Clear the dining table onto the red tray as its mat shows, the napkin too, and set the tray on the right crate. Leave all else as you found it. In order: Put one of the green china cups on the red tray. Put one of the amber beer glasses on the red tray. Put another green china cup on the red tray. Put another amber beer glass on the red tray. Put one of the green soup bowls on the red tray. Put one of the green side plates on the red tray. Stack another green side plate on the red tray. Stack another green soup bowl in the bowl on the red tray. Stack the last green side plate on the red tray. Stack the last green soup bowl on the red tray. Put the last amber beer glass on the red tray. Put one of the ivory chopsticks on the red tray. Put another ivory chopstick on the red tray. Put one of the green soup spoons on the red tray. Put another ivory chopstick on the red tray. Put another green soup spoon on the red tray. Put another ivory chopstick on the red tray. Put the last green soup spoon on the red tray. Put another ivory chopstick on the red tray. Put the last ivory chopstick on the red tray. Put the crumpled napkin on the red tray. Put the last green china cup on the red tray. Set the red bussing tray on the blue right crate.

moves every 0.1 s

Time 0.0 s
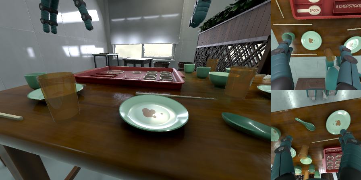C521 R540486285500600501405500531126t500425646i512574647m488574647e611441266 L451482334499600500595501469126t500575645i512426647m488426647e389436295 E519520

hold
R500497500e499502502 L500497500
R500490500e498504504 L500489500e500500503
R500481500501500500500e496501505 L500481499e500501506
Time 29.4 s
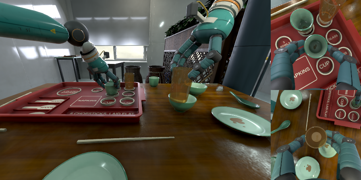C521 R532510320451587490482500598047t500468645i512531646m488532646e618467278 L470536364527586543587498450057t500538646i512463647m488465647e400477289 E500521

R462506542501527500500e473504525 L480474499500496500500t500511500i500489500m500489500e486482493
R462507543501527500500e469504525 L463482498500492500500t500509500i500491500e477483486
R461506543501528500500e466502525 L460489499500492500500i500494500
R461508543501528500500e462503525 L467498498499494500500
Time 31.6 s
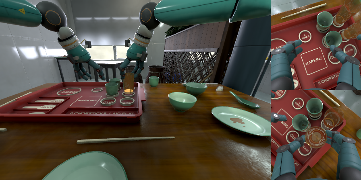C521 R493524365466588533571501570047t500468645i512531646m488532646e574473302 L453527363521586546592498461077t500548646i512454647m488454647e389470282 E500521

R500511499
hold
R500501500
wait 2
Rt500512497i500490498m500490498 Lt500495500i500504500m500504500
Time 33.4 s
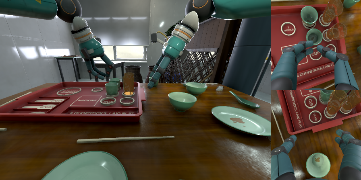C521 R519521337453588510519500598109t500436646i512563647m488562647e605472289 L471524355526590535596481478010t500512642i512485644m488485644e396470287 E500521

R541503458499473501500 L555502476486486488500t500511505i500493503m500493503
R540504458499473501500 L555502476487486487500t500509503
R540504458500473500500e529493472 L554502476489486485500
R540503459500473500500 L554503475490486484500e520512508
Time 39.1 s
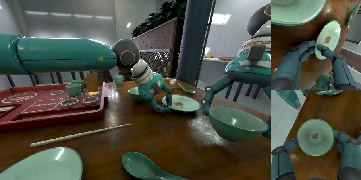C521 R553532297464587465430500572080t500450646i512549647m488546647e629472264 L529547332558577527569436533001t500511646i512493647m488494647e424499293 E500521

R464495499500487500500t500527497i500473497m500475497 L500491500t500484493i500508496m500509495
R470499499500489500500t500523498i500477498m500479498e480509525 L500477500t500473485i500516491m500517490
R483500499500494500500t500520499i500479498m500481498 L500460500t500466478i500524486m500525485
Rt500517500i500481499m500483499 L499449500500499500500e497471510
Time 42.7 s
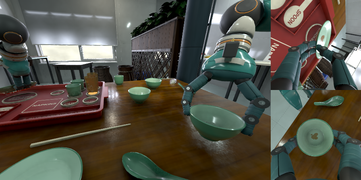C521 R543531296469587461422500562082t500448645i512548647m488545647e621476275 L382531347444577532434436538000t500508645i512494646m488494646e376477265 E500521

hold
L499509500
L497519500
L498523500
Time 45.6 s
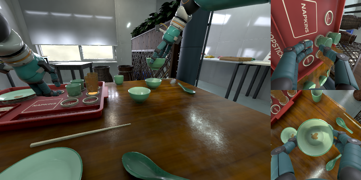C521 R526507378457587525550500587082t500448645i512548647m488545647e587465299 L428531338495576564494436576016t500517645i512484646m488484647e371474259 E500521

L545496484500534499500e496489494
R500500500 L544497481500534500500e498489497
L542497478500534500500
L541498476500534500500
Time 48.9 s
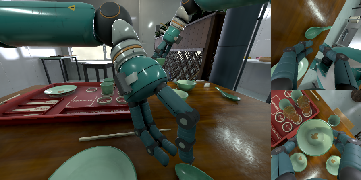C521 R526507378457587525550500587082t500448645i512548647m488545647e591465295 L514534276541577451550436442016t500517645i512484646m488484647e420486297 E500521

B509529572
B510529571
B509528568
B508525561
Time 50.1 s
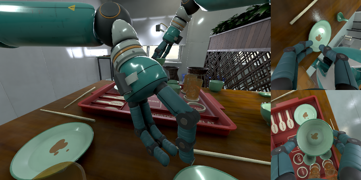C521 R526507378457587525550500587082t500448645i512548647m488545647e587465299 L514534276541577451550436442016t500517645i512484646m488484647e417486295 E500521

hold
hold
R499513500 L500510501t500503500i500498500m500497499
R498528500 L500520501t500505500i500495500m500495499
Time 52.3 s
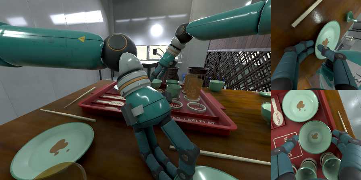C521 R524530378457586525550500587094t500442645i512554646m488552647e586477298 L517546274541577451550436442007t500512645i512487646m488489647e419493294 E500521

R506450498499502499500t500497500m500510500 L500501500t500495500i500504500m500506500
R522459492499507498500t500501500i500502500m500502500e523474493 L500502500t500501500i500504500m500506500
R539475485498510498500 Lt500501500i500504500
R551491480497511498500 L500502500i500505500m500500499
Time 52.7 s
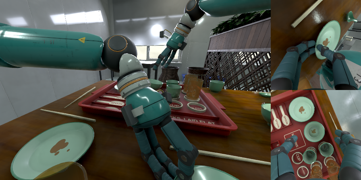C521 R534512375461588528558500582103t500440645i512559646m488560647e596467295 L517546274541576451550436442002t500512646i512491646m488494647e419493294 E500521

R554501479497511497500 L500500500i500505500
R555505479498511497500m500499500 L500490500t500492497i500504498m500507497
R555505479498511498500e536492473 L499477500500499500500t500480490i500512494m500517493
R555505479497512498500e532490472 L498462503500496500500t500470481i500520487m500526486
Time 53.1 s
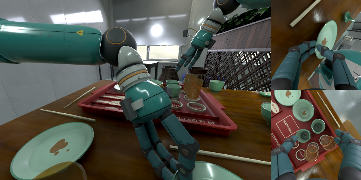C521 R558514366470590531571500571102t500440645i512559646m488559647e614464283 L516541274542577451550436442000t500510645i512494646m488495646e418491295 E500521

R555505479497512498500e529492471 L495454509500492500500t500469479i500523486m500526485
R555505479497511498500e526493471 L488463528500485499500t500468479
R555505480497511498500e523490470 L480479546500478499500i500522488
R554505480496511498500e519491473 L475488555499475500500
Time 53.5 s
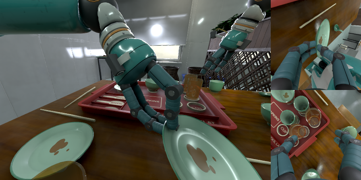C521 R583516357478592532582500557102t500440645i512559646m488559647e626461270 L511527286552577462562436454000t500510645i512495645m488496646e408481293 E500521

R554505479496511498500 L475491556499475500500
R555505479497512498500 L476494556500475500500
R556503480497512498500 L476493557500475500500e480488489
R555505479496511498500 L475494556500475499500e484488491
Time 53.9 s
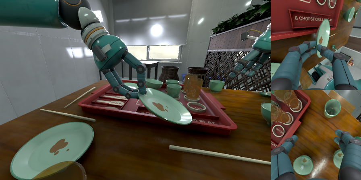C521 R607518348486594530591500541102t500440645i512559646m488559647e633457258 L501523311562577483574436481000t500510645i512495645m488496646e398477288 E500521

R555505479496511498500 L476493556500475499500
R555505479497512499500 L476494556500475500500
R555504480497512499500 L476492556501475500500
R550507481497510499500 L477493555501475500500
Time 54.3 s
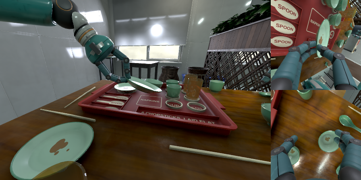C521 R631520339493596527597500525102t500440645i512559646m488559647e636454249 L490520336564577508576436510000t500510645i512495645m488496646e394473286 E500521

R542509484497507499500 L477493556500475500500
R525509491498504499500 L477493556500475500500
R509509497 L477495555500475500500
R501507500 L480504547500479500500
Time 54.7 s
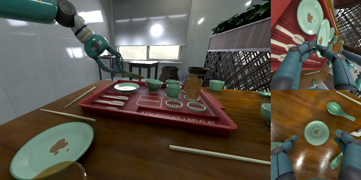C521 R643524335495597525598500518102t500440645i512559646m488559647e637454247 L479518362556577531567436538000t500509645i512495645m488496646e397471288 E500521

R500503500 L485512537501485500500
L492514521501492500500
L498511507e503502501
L501506500
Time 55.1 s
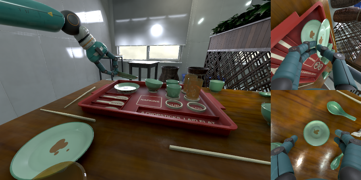C521 R643525335495597525598500518102t500440645i512559646m488559647e637454247 L475523372551577538561436547000t500510645i512495645m488496646e400473290 E500521

L501502499
R500501500
hold
hold
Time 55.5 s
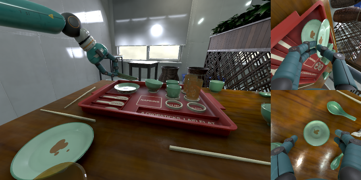C521 R643525335495597525598500518102t500440645i512559646m488559647e637455247 L475524372551577539561436546000t500510645i512495645m488496646e401473290 E500521

R501509501t500496500i500504500m500504500 L501512499
R502518503 L501526498500499499500
R502522503 L501532498
R501519501 L501527500
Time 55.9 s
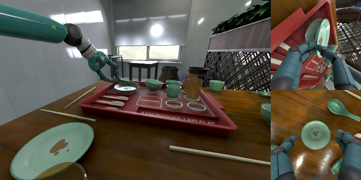C521 R644531336495597525598500518109t500436645i512562646m488563647e636457249 L475533371551577539561436547000t500509645i512495645m488496646e401477290 E500521

R501515499 L501522500501500500500t500468478i500521488
R500511500 L500516500
R500506500 L500509499
R500502500
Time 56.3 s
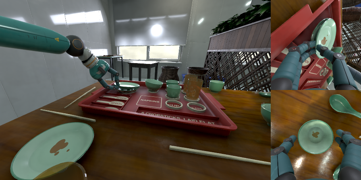C521 R644536336495597525598500518110t500436645i512563646m488563647e636459250 L475540371551576539561436547000t500509645i512495645m488496646e402481290 E500521

L500500500
hold
Rt500507500i500495500m500496500 Lt500476486i500517491m500520489
Rt500515500i500488500m500488500 L501499501t500491496i500506498m500507497
R500501500t500513500i500488500 L502498501t500501500i500499500m500499500
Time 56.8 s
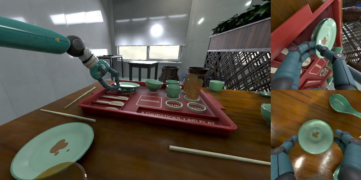C521 R644536336495597525598500518094t500445645i512556646m488556647e636459250 L476540371551576539561436547000t500509645i512494646m488495646e402481290 E500521

Ri500488500m500488500 L502497502t500502500i500498500m500498500
R500502500t500491500i500495500m500495500 L501497501t500503500i500497500m500497500
Rt500492500i500499500m500499500 L496498497t500504499i500496499m500497499
R500502500t500509501i500491500m500492500 L491499493t500506500i500493500m500491499
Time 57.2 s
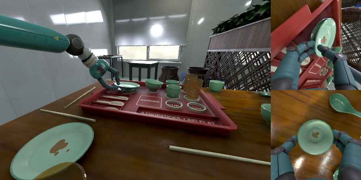C521 R644537336495597525598500518092t500441646i512550646m488550647e636460250 L475539371551576540561436547006t500513645i512490646m488491646e402481290 E500521

Rt500531498i500476498m500477498 L488498491t500504500i500492500m500490499
Rt500542494i500467496m500468496 L488494491t500503501i500495501m500492500
R500494500t500536495 L492483494499501501500m500497501
R500487500t500533495i500468495m500469495 L499474497499504503500m500500501
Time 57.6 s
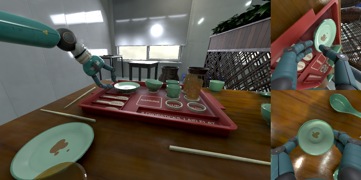C521 R644536336495597525598500518081t500450645i512548646m488547647e636459250 L471534368551577539562436546017t500517645i512484646m488483646e397478287 E500521

R500483500t500530496i500469496m500471496 L514478502500513509500
R500484500t500527497i500473497m500474497 L530488506500523515500m500501500
R501490501t500523499i500476498m500478498 L540494508501528519500m500501500
Rt500520499i500479498m500480498 L541495508503528520500
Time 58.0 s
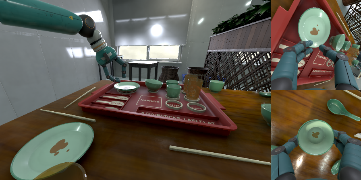C521 R644530336495597525598500518082t500449645i512548646m488547647e636457249 L484529370542588523586453520016t500517645i512484646m488484647e411473296 E500521

Rt500517500i500481499m500482499 L541496507506528519500
Rt500516500i500482499m500484499 L540496507508528518500
Rt500515500 L540497507511528517500
Rt500514500 L540497506513528515500
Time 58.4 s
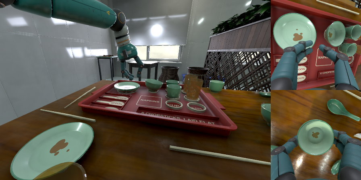C521 R644531336495597525598500518083t500448645i512548646m488547647e636457249 L501527373527594520594478476016t500517645i512484646m488484647e438469302 E500521

Ri500483499 L540497506514528514500
Rm500485499 L539496506516527512500
L537497506516526510500
Ri500484499 L532498505515523507500
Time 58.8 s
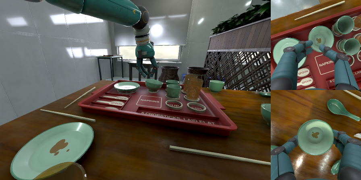C521 R644531336495597525598500518083t500448645i512548646m488547647e636457249 L518526376521593531578503438016t500517645i512484646m488484647e456467301 E500521

Rm500486499 L521499503510516504500
L510499502505508501500
L504499501502503500500
L502500501
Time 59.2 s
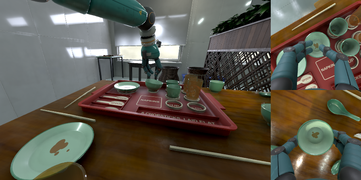C521 R644530336495597525598500518083t500448645i512548646m488547647e636457249 L522526377523591535570510429016t500517645i512484646m488484647e460467301 E500521

hold
hold
hold
L500501500t500509500i500492500m500492500
L501503500t500517500i500483500m500483500
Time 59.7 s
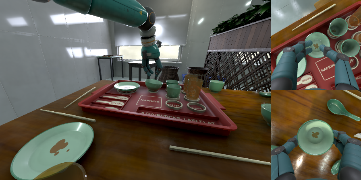C521 R644530336495597525598500518083t500448645i512548646m488547647e636457249 L522526377523591535570510430023t500521646i512481646m488481647e460467301 E500521

L501504500t500524500i500476500m500476500
L500504501t500527500i500472500m500472500
L500504501t500528500i500472500m500471500
L501504500t500523500i500475500m500475500
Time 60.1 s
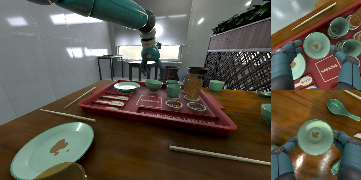C521 R644531336495597525598500518083t500448645i512548646m488547647e636457249 L523528378523591535570510430086t500552646i512449647m488449648e461468300 E500521

L501504500t500516499m500484499
L500504501m500492499
L500504501
L500504501
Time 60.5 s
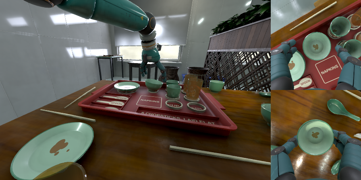C521 R644531336495597525598500518083t500448645i512548646m488547647e636457249 L523529378523591535570510430109t500563645i512438647m488438647e462469300 E500521

L500504500
L500505500501500500500
L500511501
L500517501
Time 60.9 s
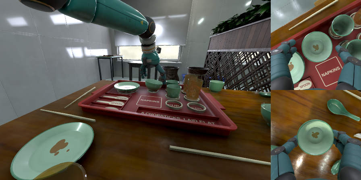C521 R644530336495597525598500518083t500448645i512548646m488547647e636457249 L523533378523590536570510430109t500564645i512438647m488437647e463471300 E500521

L501517500
L500512500
hold
hold
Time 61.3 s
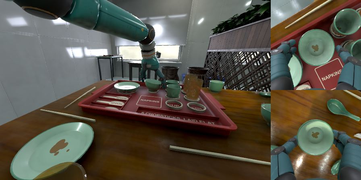C521 R644530336495597525598500518083t500448645i512548646m488547647e636457249 L523537378523590536570511430109t500564645i512438647m488437647e464474299 E500521

L500500500
hold
Lt500493500i500503500m500504500
Lt500485500i500511500m500512500
L500501500t500487500m500512500
Li500511500m500512500
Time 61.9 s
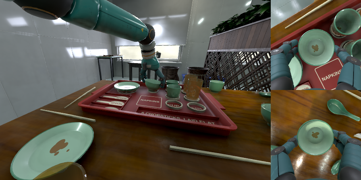C521 R644530336495597525598500518083t500448645i512548646m488547647e636457249 L523538378523590536570511430090t500553645i512446647m488446647e464474299 E500521

L500501500t500504501i500499500m500501500
L500501500t500491502i500509501m500509501
L500502500t500474499i500520500m500519500
Lt500461494i500531497m500530497
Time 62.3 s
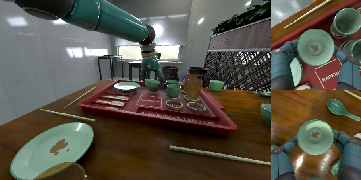C521 R644531336495597525598500518083t500448645i512548646m488547647e636457249 L523538378523590536570510430082t500550647i512449647m488453647e464475299 E500521

L499500500i500530496
L499492500500498499500t500464492i500533495m500530495
L499482500500495497500t500465493i500532496m500529495
L500477499500488493500t500469494i500529496m500526496
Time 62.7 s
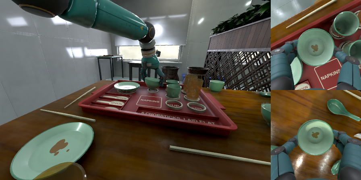C521 R644531336495597525598500518083t500448645i512548646m488547647e636457249 L523535378523590537573509432079t500548646i512450647m488454647e462473300 E500521

L500479499500482490500t500474497i500524498m500521498
L500485499500485492500t500479498i500520499m500517498
L500491499501492495500t500483499i500516499m500514499
L500496500500496498500t500486500i500514500m500512499
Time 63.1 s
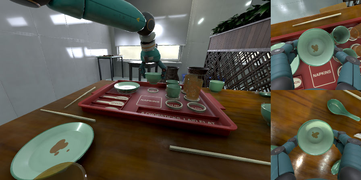C521 R644531336495597525598500518083t500448645i512548646m488547647e636457249 L523528378525587543586501448080t500549645i512450647m488454647e455469301 E500521

L499499500500498499500t500487500i500513500m500510499
Lt500488500m500509499
Li500512500
L500499500t500486500i500513500m500510500
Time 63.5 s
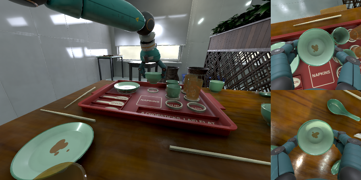C521 R644531336495597525598500518083t500448645i512548646m488547647e636457249 L523528378525587543587500450081t500551646i512450647m488454647e454469301 E500521

hold
hold
Lt500485499i500514499m500511499
L500505500t500484499
L499514500i500515499m500512499
